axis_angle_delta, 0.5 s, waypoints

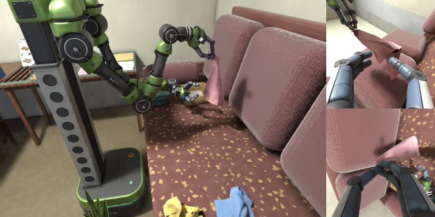R 660 -161 1151, 69 1 -72, -71 -19 -68, 0, tips 0 -5 145, 12 7 147, -12 2 147. L 616 -88 922, 48 -72 50, -7 -60 -80, 39, tips 0 28 145, 12 -27 147, -12 -28 147. Base. Camera 322 -1043 1454, 9 83 -55, 99 -14 -5

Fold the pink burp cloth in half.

right position: -1.3 0.0 0.9; rotation: -0.58 -0.28 0.77 0.3; thumb: 0.0 2.5 -1.5; index: 0.0 -2.2 -1.1; middle: 0.0 -2.0 -1.1
left position: -0.6 0.0 -0.1; rotation: 0.06 -0.92 0.39 20.8; gripper: 3.9; thumb: 0.0 0.1 0.0; index: 0.0 -0.1 0.0; middle: 0.0 0.0 0.0
base: 0.1 0.0 0.0
